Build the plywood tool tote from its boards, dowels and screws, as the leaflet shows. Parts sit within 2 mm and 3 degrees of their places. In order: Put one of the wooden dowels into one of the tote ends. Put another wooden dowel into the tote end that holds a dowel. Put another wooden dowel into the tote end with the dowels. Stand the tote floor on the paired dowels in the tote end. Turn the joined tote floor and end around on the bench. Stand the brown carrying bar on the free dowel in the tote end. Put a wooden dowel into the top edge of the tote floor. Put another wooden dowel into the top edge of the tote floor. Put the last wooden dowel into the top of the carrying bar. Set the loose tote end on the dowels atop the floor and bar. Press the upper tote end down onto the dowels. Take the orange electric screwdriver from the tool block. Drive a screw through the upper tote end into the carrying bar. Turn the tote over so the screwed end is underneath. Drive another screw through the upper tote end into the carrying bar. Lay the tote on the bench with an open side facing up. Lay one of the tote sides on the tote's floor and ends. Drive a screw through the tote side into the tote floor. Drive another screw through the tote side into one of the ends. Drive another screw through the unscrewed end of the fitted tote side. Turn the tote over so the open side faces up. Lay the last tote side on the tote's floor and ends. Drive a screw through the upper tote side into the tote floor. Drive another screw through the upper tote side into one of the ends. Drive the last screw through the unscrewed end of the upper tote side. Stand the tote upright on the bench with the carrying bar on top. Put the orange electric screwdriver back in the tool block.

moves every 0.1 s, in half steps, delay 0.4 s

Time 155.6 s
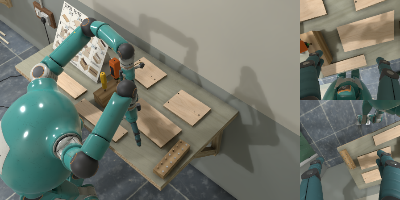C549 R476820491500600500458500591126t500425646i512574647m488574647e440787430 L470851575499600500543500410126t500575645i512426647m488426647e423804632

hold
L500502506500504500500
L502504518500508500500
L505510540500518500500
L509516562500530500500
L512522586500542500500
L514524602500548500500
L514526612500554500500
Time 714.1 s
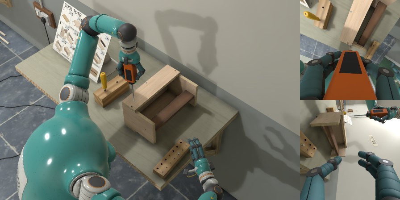C549 R539849488473500596500400500040t500471646i512528647m488528646e510824378 L474807552499600498592500462035t500527644i512474646m488474646e429780604

hold
hold
hold
Li500528490m500530488
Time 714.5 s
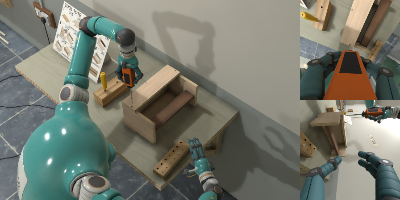C549 R539849488473500596501400500040t500471646i512528647m488528646e510824378 L473813552499600499592501460035t500527644i512474646m488474646e428782606

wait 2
L500500498
L498504496
L496506494
L496506496
L498504500
L500502502
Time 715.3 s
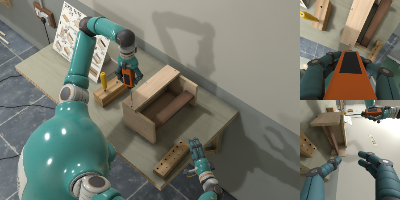C549 R539849488473500596500400500040t500471646i512528647m488528646e510824378 L473814552499600499592501461035t500526644i512474646m488474646e428782606

L500502500
L500504500
L500504500
L500502500
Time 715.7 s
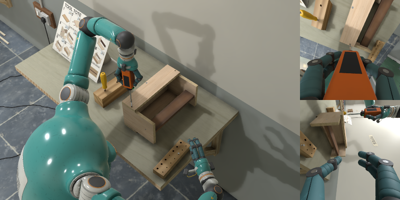C549 R539849488473500596500400500040t500471646i512528647m488528646e510824378 L472815551499600499592500461035t500526644i512474646m488474646e428782606

L500502498
L500504498
L500504500
L500502500
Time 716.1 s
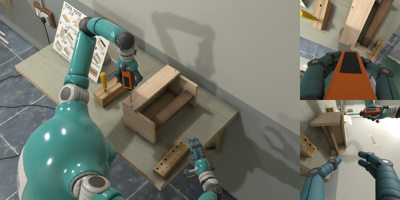C549 R539849488473500596500400500040t500471646i512528647m488528646e510824378 L472817551499600499592501461035t500526644i512474646m488474646e428783606

L500502500
L500504500
L500504500
L500502500
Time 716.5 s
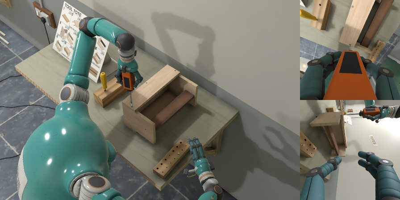C549 R539849488473500596500400500040t500471646i512528647m488528646e510824378 L472818551499600499592501461035t500526644i512474646m488474646e428783606

L500502500
L500502500
L500502500
L500502500
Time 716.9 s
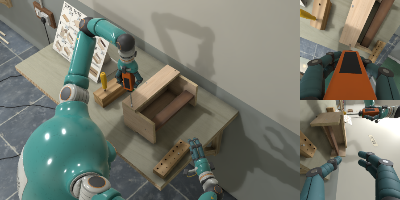C549 R539849488473500596500400500040t500471646i512528647m488528646e510824378 L472819551499600499592501460035t500526644i512474646m488474646e428783607

L500502500
hold
hold
hold
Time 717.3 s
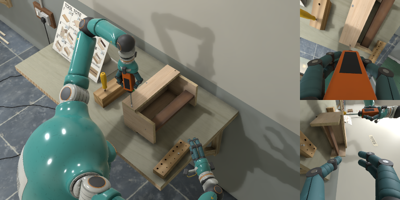C549 R539849488473500596500400500040t500471646i512528647m488528646e510824378 L472820551499600499592501461035t500526644i512474646m488474646e427784607

L500500500
hold
L500502500
L500504500
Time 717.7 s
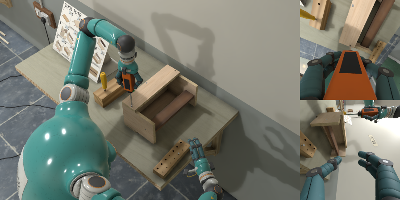C549 R539849488473500596500400500040t500471646i512528647m488528646e510824378 L472820551499600499592501461035t500526644i512474646m488474646e427784607

L500504500
hold
hold
hold
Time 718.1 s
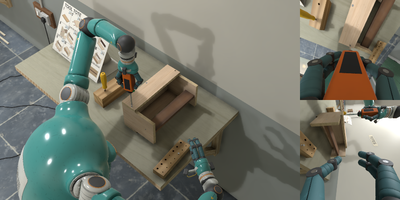C549 R539849488473500596500400500040t500471646i512528647m488528646e510824378 L473821551499600499592500461035t500526644i512474646m488474646e427784607

hold
hold
hold
L500506500
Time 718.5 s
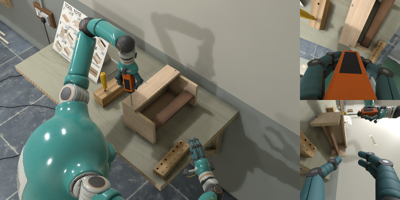C549 R539849488473500596500400500040t500471646i512528647m488528646e510824378 L473821551499600499592500461035t500527644i512474646m488474646e427784607

L500516500
L500528500
L500534500i500529489m500529489
L500536502
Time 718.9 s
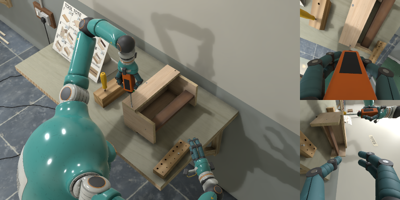C549 R539849488473500596500400500040t500471646i512528647m488528646e510824378 L472821551499600499592500461035t500526644i512474646m488474646e427784607

hold
L502532504
L500530502
L500528502
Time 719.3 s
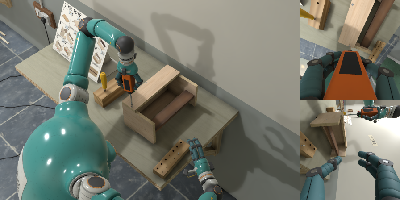C549 R538849487473500596500400500040t500471646i512528647m488528646e510824378 L472821551500600499592499461035t500526644i512474646m488474645e427784607

hold
L500530502
hold
hold
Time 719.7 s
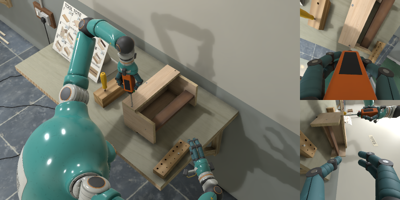C549 R539849487473500596501400500040t500471646i512528647m488528646e510824378 L472821551500600499592499461035t500526644i512474646m488474645e427784607

hold
hold
hold
hold
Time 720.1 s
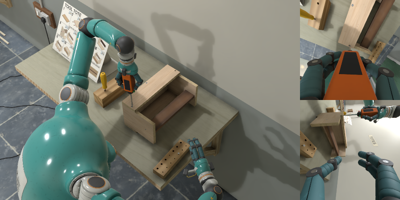C549 R539849487473500596500400500040t500471646i512528647m488528646e510824378 L472821551501600499592499461035t500526644i512474646m488474645e427784607

hold
hold
hold
hold
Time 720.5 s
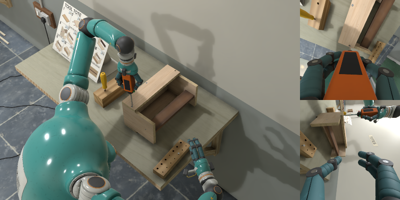C549 R539849487473500596500400500040t500471646i512528647m488528646e510824378 L472821551501600499592499461035t500526644i512474646m488474645e427784607

hold
hold
hold
hold
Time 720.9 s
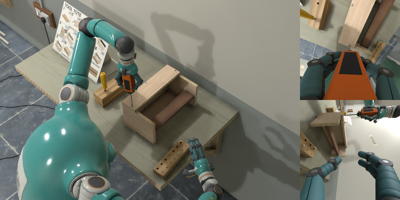C549 R539849487473500596500400500040t500471646i512528647m488528646e510824378 L472821551501600499592499461035t500526644i512474646m488474645e427784607

hold
hold
L500532502
hold
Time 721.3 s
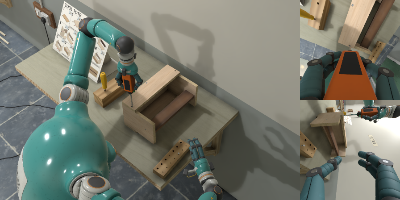C549 R539849487473500596500400500040t500471646i512528647m488528646e510824378 L472821551501600499592499461035t500526644i512474646m488474645e427784607

L500530502498502504500
hold
hold
hold
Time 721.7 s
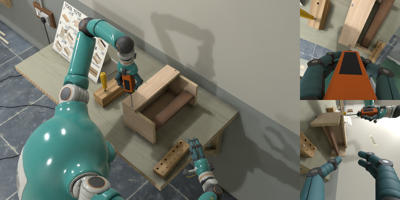C549 R539848487473500596500400500040t500471646i512528647m488528646e510824378 L472821551501600499592499461035t500526644i512474646m488474645e427784607

hold
hold
L500532502
hold
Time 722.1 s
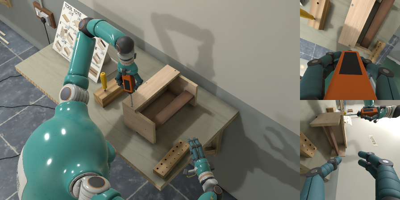C549 R539849488473500596500400500040t500471646i512528647m488528646e510824378 L472821551501600499592499461035t500526644i512474646m488474645e427784607

L500530502
L500528502
hold
hold
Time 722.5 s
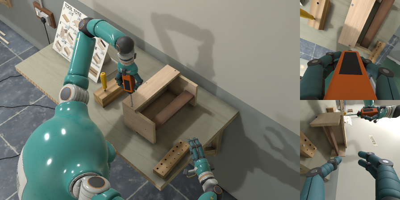C549 R539848487473500596500400500040t500471646i512528647m488528646e510824378 L472821551501600499592499461035t500526644i512474646m488474645e427784607

hold
hold
hold
hold
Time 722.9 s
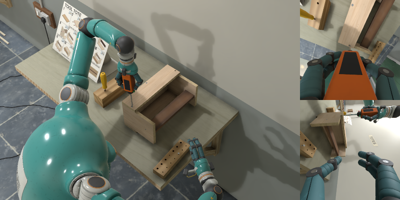C549 R539849488473500596500400500040t500471646i512528647m488528646e510824378 L472821551501600499592499461035t500526644i512474646m488474645e427784607

hold
hold
hold
hold
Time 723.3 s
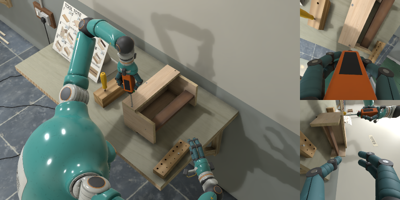C549 R539848488473500596500400500040t500471646i512528647m488528646e510824378 L472821551501600499592499461035t500526644i512474646m488474645e427784607

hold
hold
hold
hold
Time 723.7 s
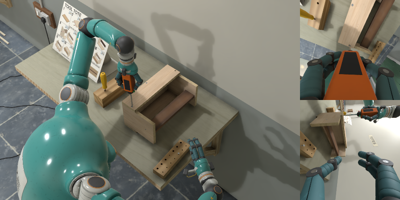C549 R539848487473500596500400500040t500471646i512528647m488528646e510824378 L472821551501600499592499461035t500526644i512474646m488474645e427784607

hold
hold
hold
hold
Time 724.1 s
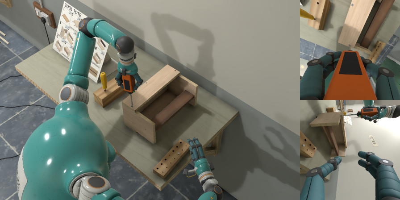C549 R539848487473500596500400500040t500471646i512528647m488528646e510824378 L472821551501600499592499461035t500526644i512474646m488474645e427784607

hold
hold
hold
L500520502
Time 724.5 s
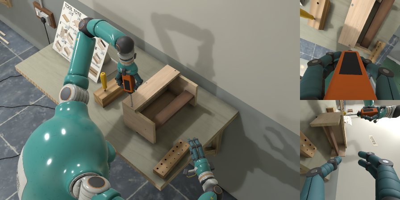C549 R539848487473500596500400500040t500471646i512528647m488528646e510824378 L472821551501600499592499461035t500526644i512474646m488474645e427784607

L500512502
L500506502
L500502500
hold
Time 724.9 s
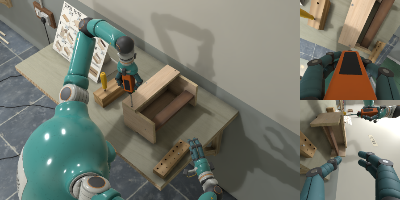C549 R539848488473500596500400500040t500471646i512528647m488528646e510824378 L472821551500600499592499461035t500526644i512474646m488474645e427784607

L502506500
L502508500
L500510500
hold
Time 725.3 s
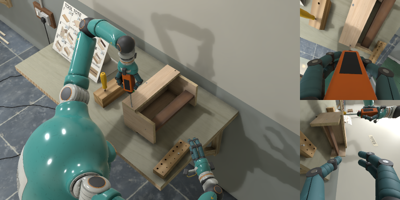C549 R539848488473500596500400500040t500471646i512528647m488528646e510824378 L472821551499600499592501461035t500526644i512474646m488474646e428784607

hold
hold
hold
L502510500
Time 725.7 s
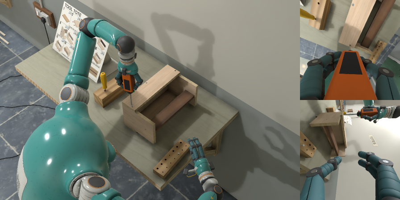C549 R539848488473500596500400500040t500471646i512528647m488528646e510824378 L472821551499600499592500461035t500526644i512474646m488474645e427784607

hold
hold
L502508502
L502510502
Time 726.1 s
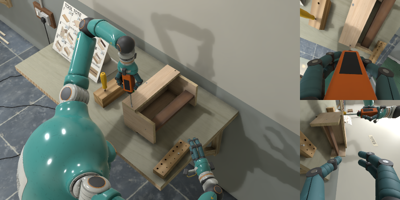C549 R539848488473500596500400500040t500471646i512528647m488528646e510824378 L472821551499600499592500461035t500526644i512474646m488474645e427785607

hold
hold
hold
hold
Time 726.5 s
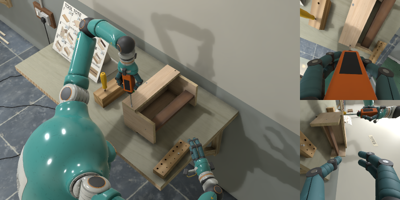C549 R539848488473500596500400500040t500471646i512528647m488528646e510824378 L472821551499600499592501461035t500526644i512474646m488474645e428785607

hold
hold
L502514500
L502524500
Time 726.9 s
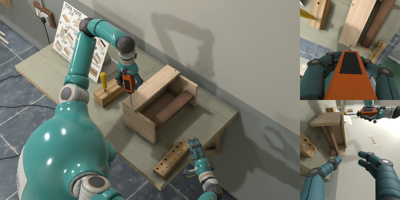C549 R539849488473500596500400500040t500471646i512528647m488528646e510824378 L472822551499600499592501461035t500526644i512474646m488474645e428785607

L502530500
L502534502
L502534502
L502532502
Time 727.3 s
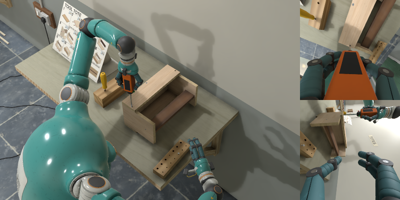C549 R539848488473500596500400500040t500471646i512528647m488528646e510824378 L472822551499600499592500461035t500526644i512474646m488474645e427785608

L502530502
hold
hold
hold
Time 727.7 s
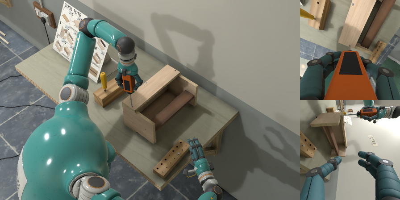C549 R538849487473500596500400500040t500471646i512528647m488528646e510824378 L472822551499600499592500461035t500526644i512474646m488474645e428785608

L502528502
L502528502
L502530502
hold
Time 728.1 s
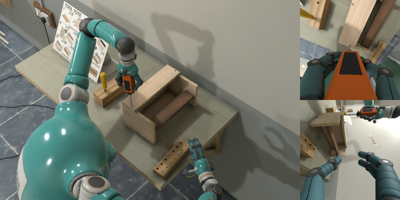C549 R539849488473500596500400500040t500471646i512528647m488528646e510824378 L472823551499600499592500461035t500526644i512474646m488474645e428785608

hold
hold
L502530502
hold
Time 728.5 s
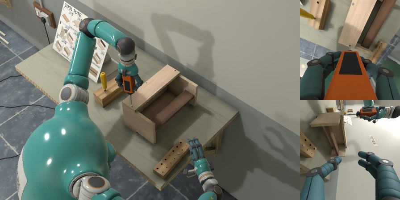C549 R539849488473500596500400500040t500471646i512528647m488528646e510824378 L472823551499600499592500461035t500526644i512474646m488474645e428785608

hold
L502530502
hold
hold
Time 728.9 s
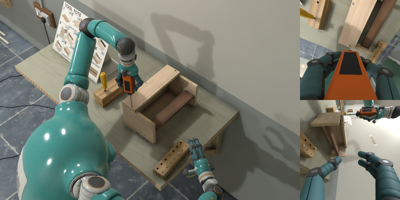C549 R539848487473500596500400500040t500471646i512528647m488528646e510824378 L472823551499600499592500462035t500526644i512474646m488474645e428785608

hold
L502530502
hold
hold
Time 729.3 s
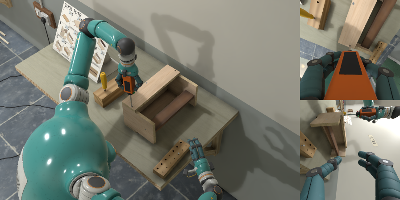C549 R539849487473500596500400500040t500471646i512528647m488528646e510824378 L472824551499600499592500462035t500526644i512474646m488474645e428785608

L502530502
hold
hold
L502530502
